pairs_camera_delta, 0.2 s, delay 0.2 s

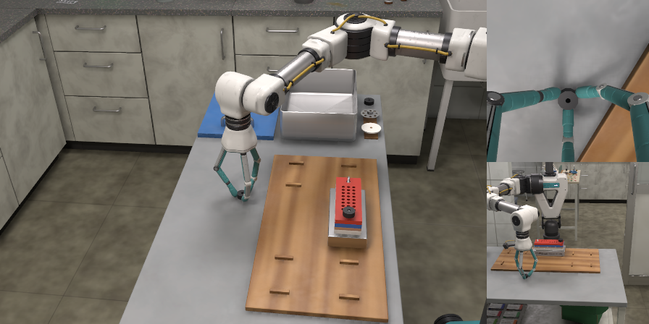R -3 81 1451, 5 83 56, 97 9 -22, 22, tips 0 -17 199, 16 9 199, -14 8 199. Camera 889, -4 -83 -56

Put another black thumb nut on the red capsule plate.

position x=-2 y=-38 z=-26 rotation rx=-0.3 ry=-4.6 rz=-3.2 grip=-15 thumb thumb_x=+0 thumb_y=+7 thumb_z=-2 index index_x=-9 index_y=-5 index_z=-3 middle middle_x=+10 middle_y=-6 middle_z=-3
